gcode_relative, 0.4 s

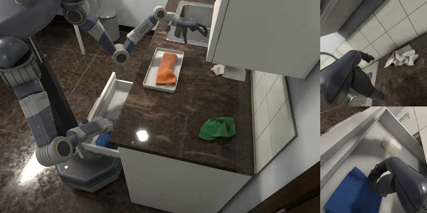R 263 -42 648, 0 -5 -100, -1 100 -5, 0, tips 17 42 123, 24 57 126, 6 55 125, -10 43 56, -22 42 51. L 633 420 1043, 49 9 -87, -85 -16 -50, 96, tips 15 12 123, 24 -104 125, 6 -106 125, -10 -41 65, -21 -39 59. Base. Camera 658 -655 1761, -11 61 -79, 97 23 3

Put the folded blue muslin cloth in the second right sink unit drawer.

T1 G91 G1 X0.1 Y-8.4 Z-0.1 A2.1 B0.4 C0.0 S0.0
